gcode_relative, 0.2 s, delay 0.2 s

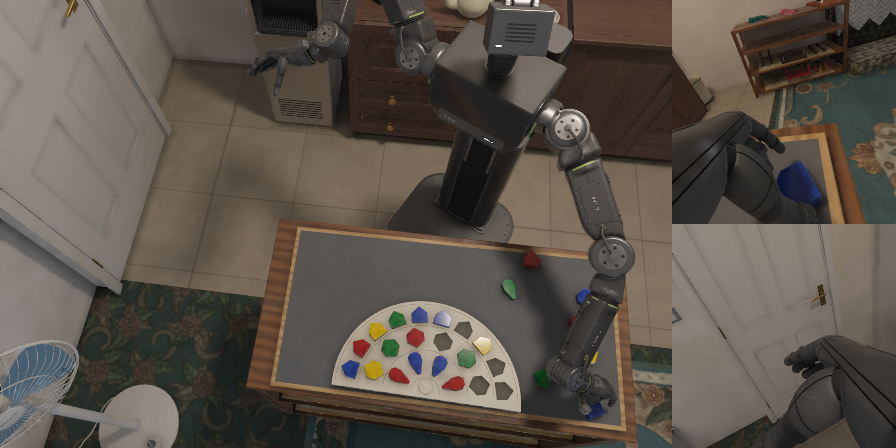R 396 -458 468, 84 -10 -53, -15 -99 -6, 81, tips 13 -10 103, 18 89 104, 3 90 105, -11 90 102, -24 88 86. L 478 648 52, 28 36 -89, 79 -62 0, 39, tips 13 -4 104, 12 -75 106, 6 -36 62, -9 -34 56, -18 -33 50. Base. Camera 962 266 1570, -30 -28 -91, -60 80 -5

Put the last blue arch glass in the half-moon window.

T2 G91 G1 X0.9 Y-0.4 Z-5.7 A0.0 B0.0 C1.5 S35.1
T2 M100 (thumb) 0.0 -4.9 0.0
T2 M100 (index) 0.0 2.6 0.0
